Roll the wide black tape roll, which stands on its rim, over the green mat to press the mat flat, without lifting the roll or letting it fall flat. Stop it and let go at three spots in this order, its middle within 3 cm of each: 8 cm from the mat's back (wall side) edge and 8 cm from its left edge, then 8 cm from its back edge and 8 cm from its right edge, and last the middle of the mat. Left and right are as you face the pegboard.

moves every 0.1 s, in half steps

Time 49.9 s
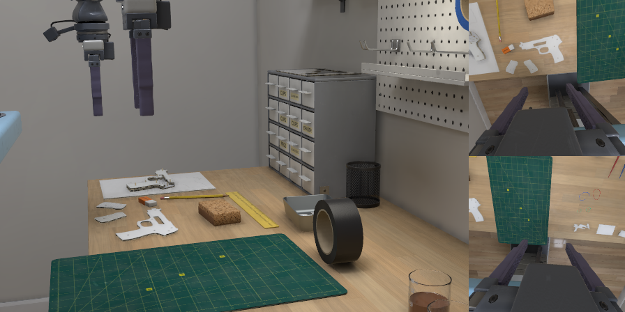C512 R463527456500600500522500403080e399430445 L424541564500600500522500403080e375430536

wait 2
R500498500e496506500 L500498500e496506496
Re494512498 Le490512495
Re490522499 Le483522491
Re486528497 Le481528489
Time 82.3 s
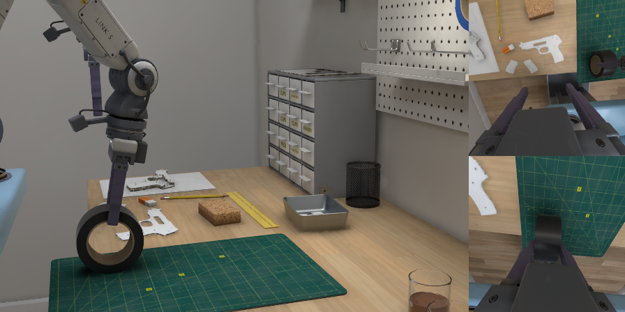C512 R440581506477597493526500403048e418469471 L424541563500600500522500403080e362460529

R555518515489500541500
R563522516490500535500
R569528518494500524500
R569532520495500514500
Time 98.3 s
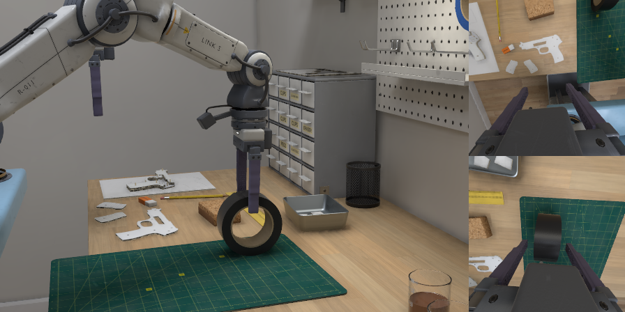C512 R500581522496600499521500402080e445493482 L424541564500600500522500403080e362460529

R492424499506500472500
R482442497506500474500
R482470495
R490488499501500492500
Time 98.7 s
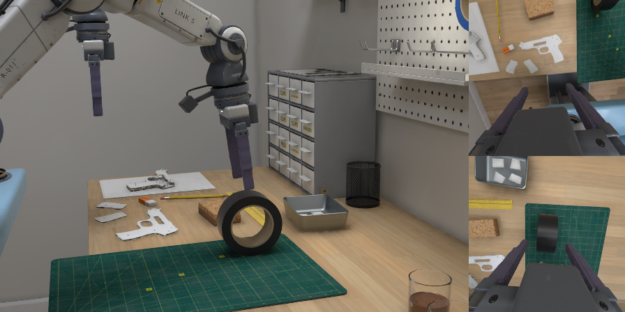C512 R498569521513599503521500402080e435482477 L424541563500600500522500403080e362460529

hold
hold
hold
R502514500500500500494
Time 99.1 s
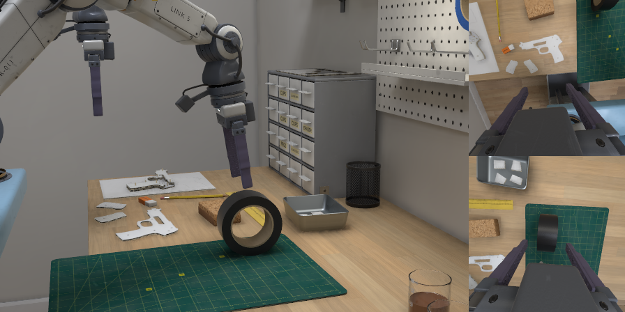C512 R498569522514599503521500402080e434481477 L424541563500600500522500403080e362460529

R504530500
R506546502
R506552502
R506546502
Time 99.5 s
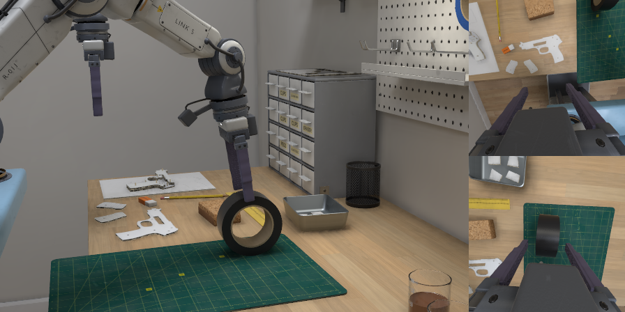C512 R498577522513599503521500402074e436483479 L424541563500600500522500403080e362460529

R504536500500498500465
R502522500
hold
R500510500500500500492
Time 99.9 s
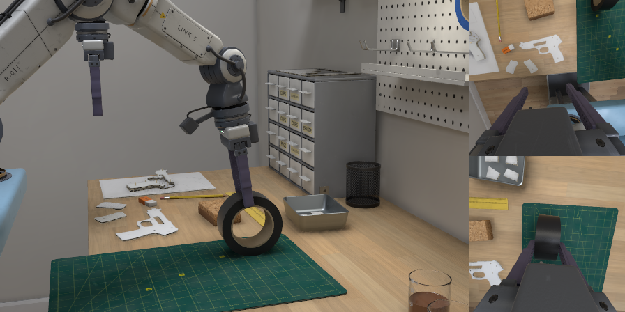C512 R499579522514599503522500402048e438485479 L424541563500600500522500403080e362460529

R500510500500504500500
R500512502500516500500
R500512502498534500500
R500514504498548500500
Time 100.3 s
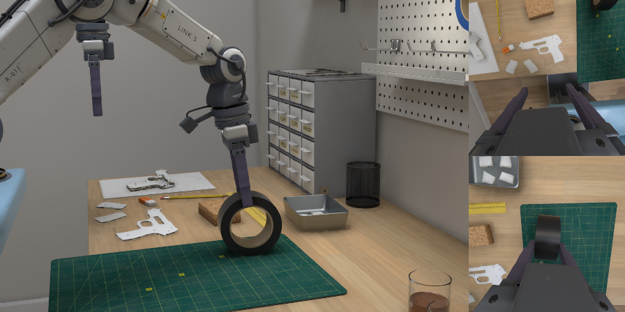C512 R499579522513599501511500401048e438485480 L424541563500600500522500403080e362460529

R500514504500558500500
R500514504500562500500
R502514506502564500500
R504512506502566500500
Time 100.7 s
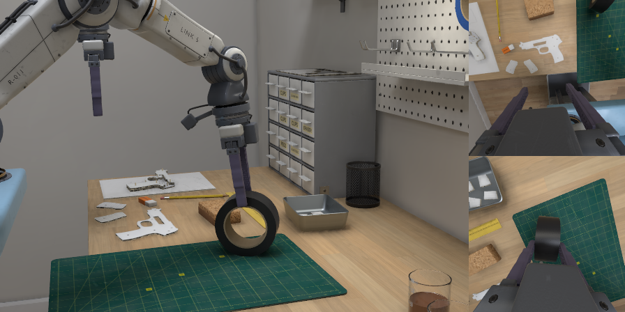C512 R499579522512599496475499403048e439487482 L424541563500600500522500403080e362460529

R504512506502566502500
R506512504502566502500
R506512502504566502500
R508510499504566504500
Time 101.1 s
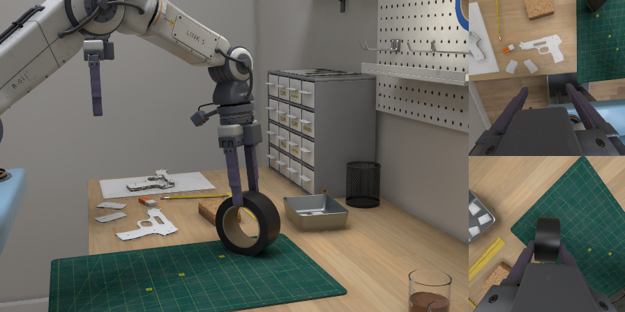C512 R500579523509599494441500420048e440490484 L424541564500600500522500403080e362460529

R508510495504564506500
R504510494508564507500
R503510492511564509508
R505514486517562513500
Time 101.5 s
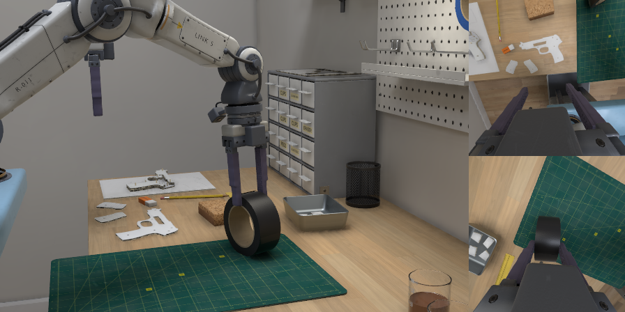C512 R501579522504600496415501447048e443492483 L424541563500600500522500403080e362460529

R507516480525556516500
R510514469535540518500
R510512461543524519500
R511514451547510521500
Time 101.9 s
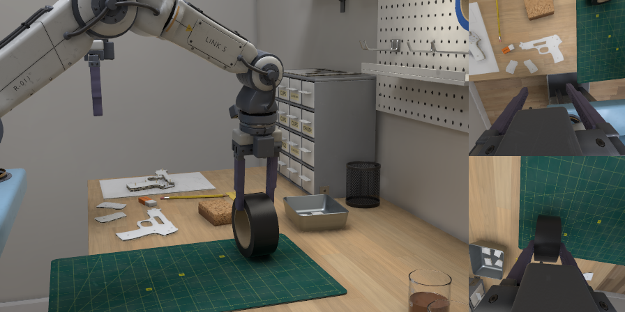C512 R503581518494598517406500467048e447491476 L424541563500600500522500403080e362460529

R515514445549504519500
R518518437545502517500
R520524431537500514500
R521528428525500508500
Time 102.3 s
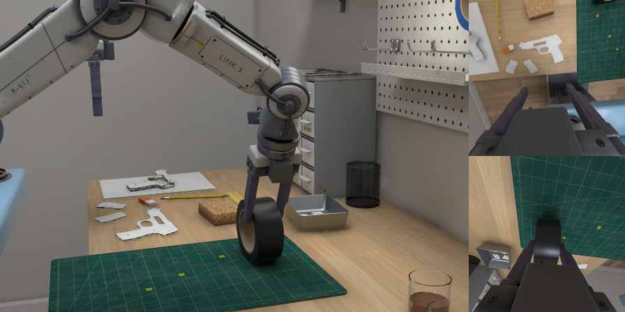C512 R506583509487591540405500468048e453491463 L424541563500600500522500403080e362460529

R523530428514500505500
R520534437
R517532447504500502500
R513526459
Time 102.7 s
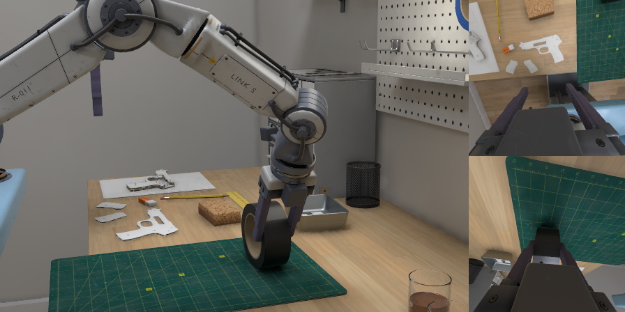C512 R510588497484587546405500468048e457495456 L424541563500600500522500403080e362460529

R510520467
R507514482
R503510490
hold
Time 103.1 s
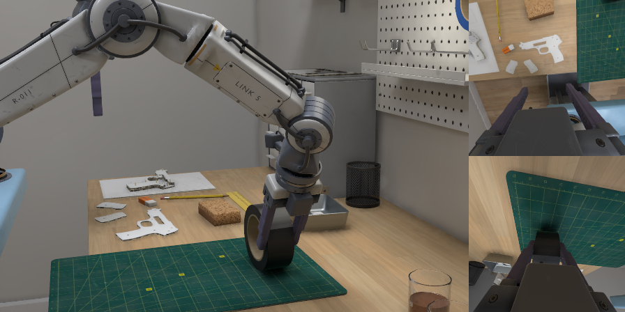C512 R511590494484587547405500468048e459497454 L424541563500600500522500403080e362460529

hold
hold
R500500500500500500500
hold
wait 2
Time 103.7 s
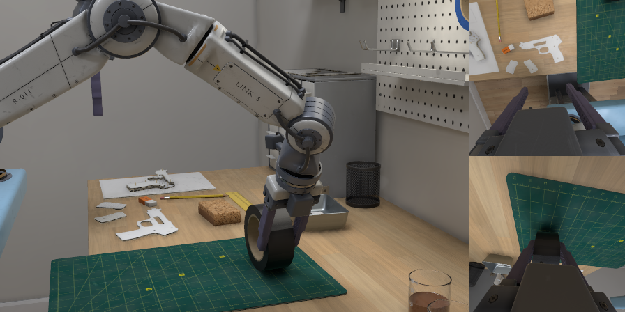C512 R511590493484587547405500468048e459497454 L424541563500600500522500403080e362460529

R500498502500500500524
hold
hold
hold
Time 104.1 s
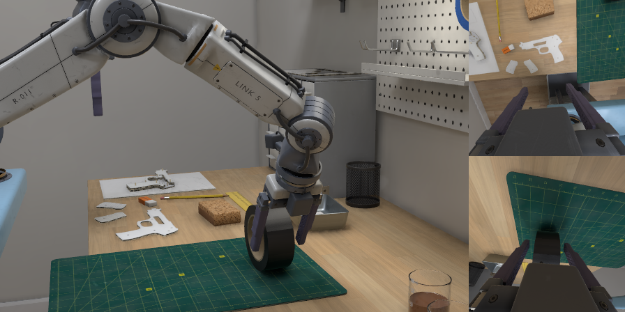C512 R511590493484587547405500468072e459497454 L424541564500600500522500403080e362460529

hold
R498492504486500495500
R495484510471500490500
R493472518455498485500
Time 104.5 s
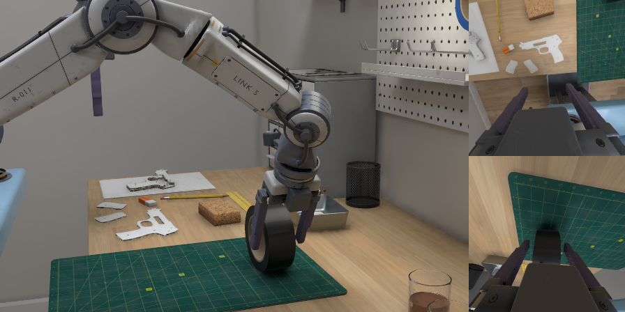C512 R511589494485589543405500468072e457495456 L424541563500600500522500403080e362460529

R491468521449500483500
R492466525445500482500
R492464527445500482500
R494468524451500483500
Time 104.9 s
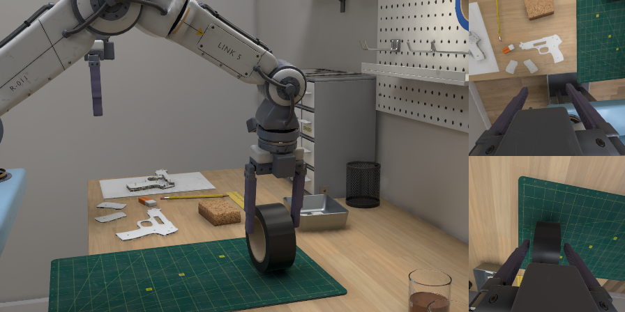C512 R510583498496599511405500467072e450490467 L424541563500600500522500403080e362460529

R495474520459500485500
R497484512473500490500
R498494506486500495500
hold
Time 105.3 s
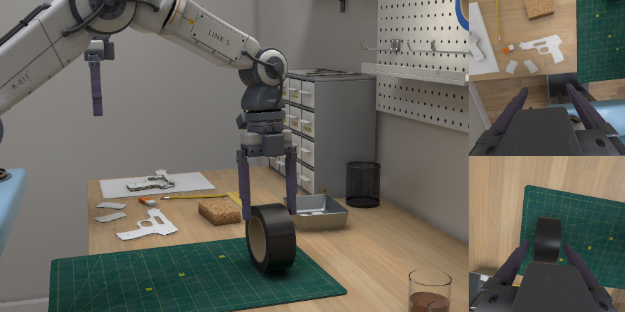C512 R509580501503600492405500467072e447490473 L424541563500600500522500403080e362460529

hold
hold
R500500500500500500475
hold
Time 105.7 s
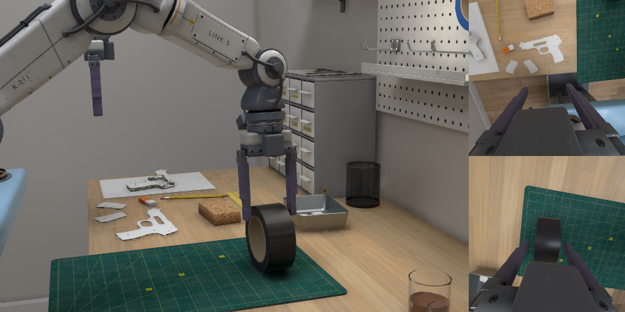C512 R509580501503600491405500468072e447490474 L424541564500600500522500403080e362460529

hold
R500500500500500500497
hold
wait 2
R502502494508502503500
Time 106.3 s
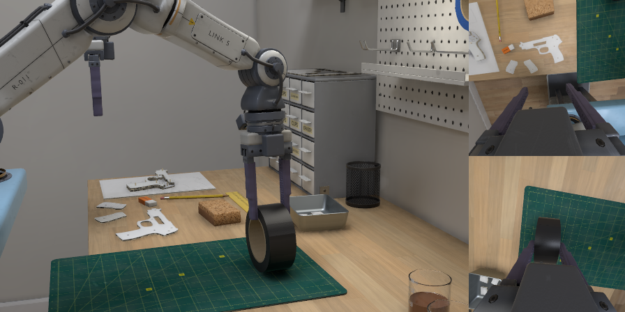C512 R509580501503600491405500468048e447490474 L424541563500600500522500403080e362460529

R503508486518502507500
R506510476529504510500
R508510471535502512500
R510512465537502514500
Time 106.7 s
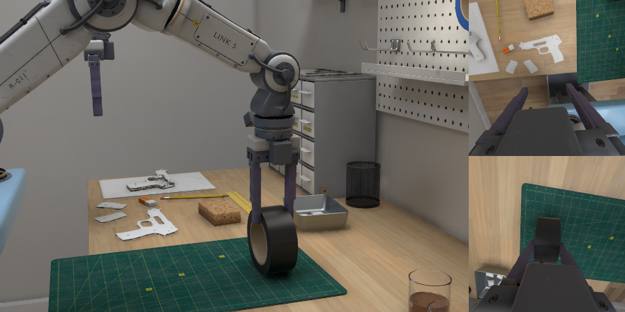C512 R510581497497600509405500469048e449489468 L424541563500600500522500403080e362460529

R512512461539500514500
R515516451539500514500
R518520445537500512500
R518524441527500508500
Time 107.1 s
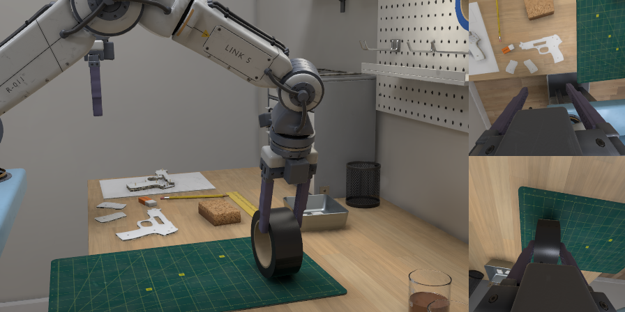C512 R512582490491595529405500469048e453490457 L424541563500600500522500403080e362460529

R516526445516500505500
R513522455508500503500
R512520463
R506516476
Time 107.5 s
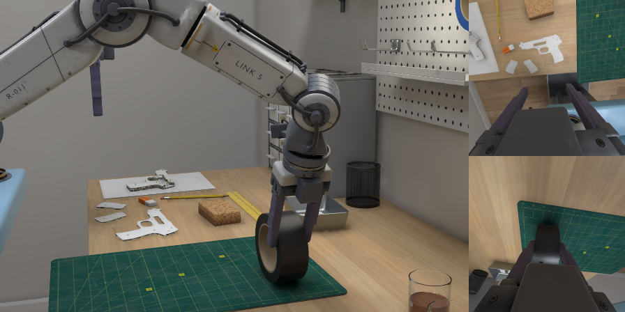C512 R515585481488592537405500469048e457494451 L424541563500600500522500403080e362460529

R503512488498500500532
hold
hold
R500498500
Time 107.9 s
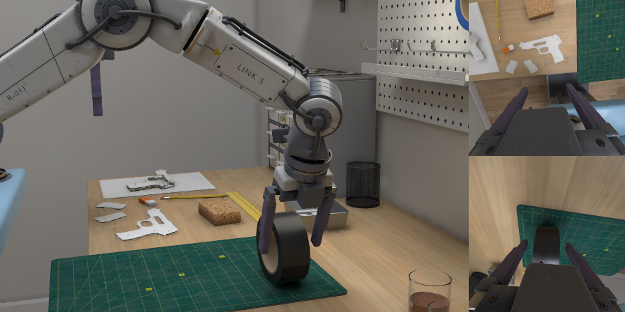C512 R515586480488592536405500469080e458495450 L424541563500600500522500403080e362460529

R500496500
R502476494494500496500
R505450488484500495500
R503424492475500492500
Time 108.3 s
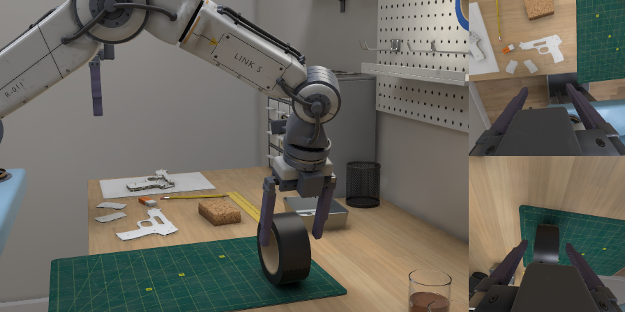C512 R516581479490594531405500469080e456493451 L424541563500600500522500403080e362460529

R500412504469500490500
R493426520471500490500
R488448533475500492500
R490474529484500495500
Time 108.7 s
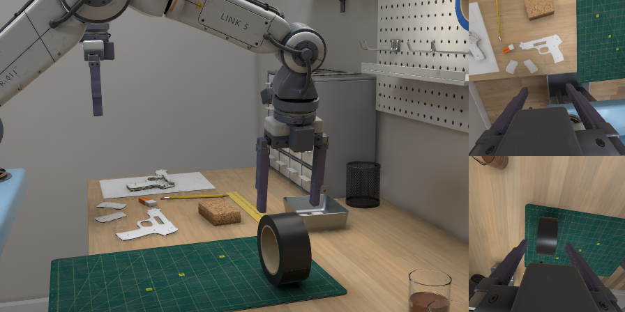C512 R515570483495599516405500469080e450486456 L424541563500600500522500403080e362460529

hold
R498498506
hold
hold
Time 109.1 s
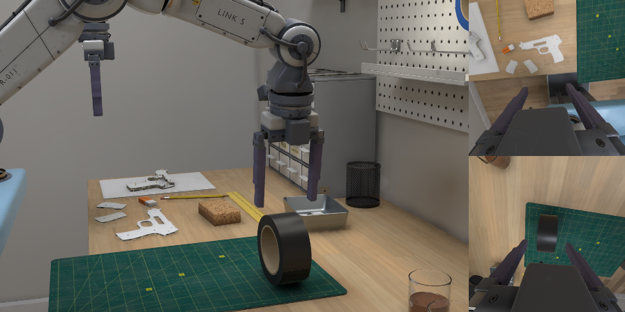C512 R514569484496599513405500469080e449485458 L424541563500600500522500403080e362460529

hold
R500514502500500500494
R500530502
R498548504
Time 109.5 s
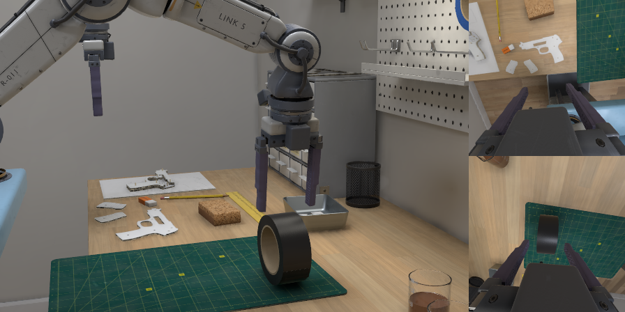C512 R514572484496599513405500469074e449486458 L424541564500600500522500403080e362460529

R498552506
R498546506
R498536504500500500469
R498522502
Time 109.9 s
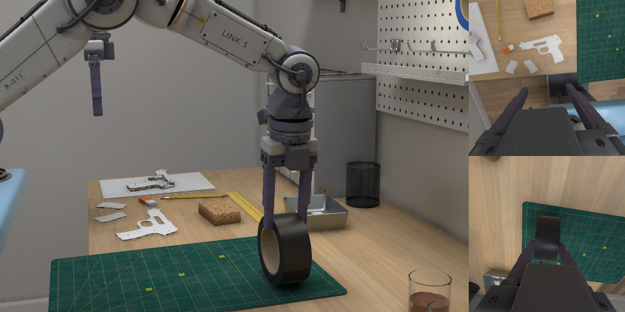C512 R514579485496599513405500469047e451488459 L424541563500600500522500403080e362460529

hold
R500512502500500502492
R500512502500498502500
R500512502500484500500
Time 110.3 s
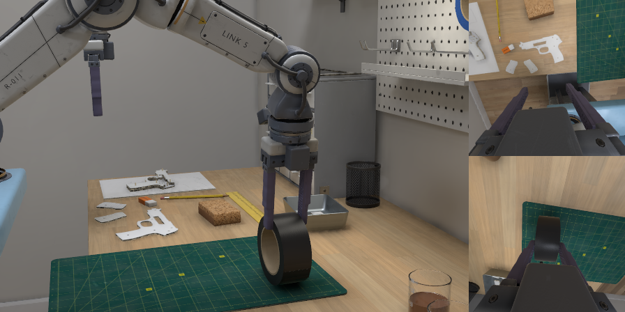C512 R514579485495599513405500468048e451488459 L424541563500600500522500403080e362460529

R500514502500468500500
R500514504498452500500
R500514504498442500500
R500514504496438498500
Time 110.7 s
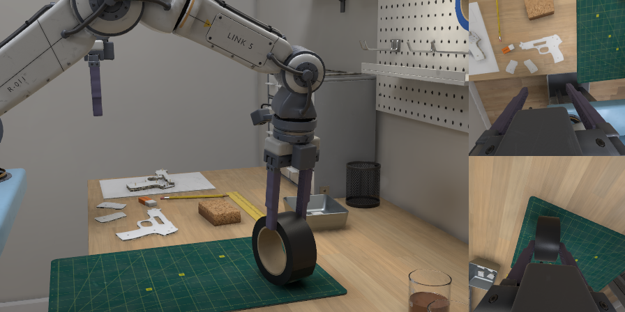C512 R515579486492599512417500444048e453490460 L424541564500600500522500403080e362460529

R498514502496436498500
R498512502494436496500
R494512502494436494500
R490512503491436491500
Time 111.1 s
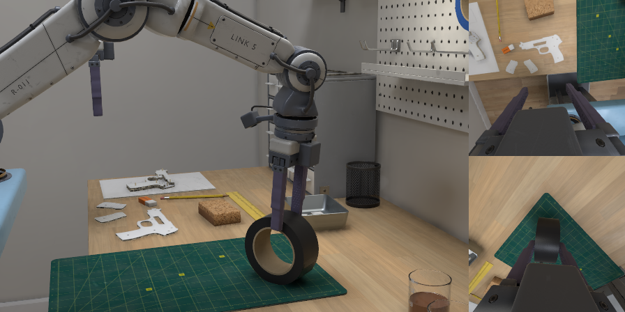C512 R515579487492599507443501418048e454492462 L424541564500600500522500403080e362460529

R486512503489436487507
R482514503489440479500
R474516504486448473500
R464514504486464463500
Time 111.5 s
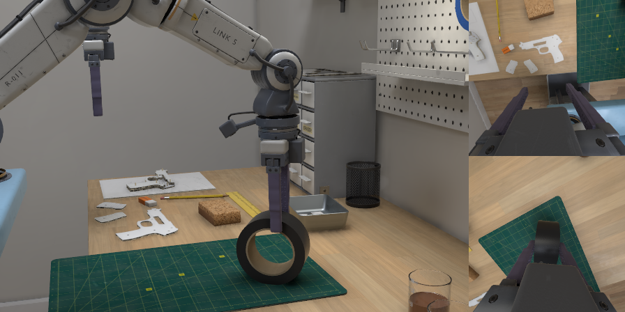C512 R512580488504600500473501404048e448487464 L424541563500600500522500403080e362460529

R458514507483480455500
R448514505485492449500
R440518508487498451500
R431522512489498459500
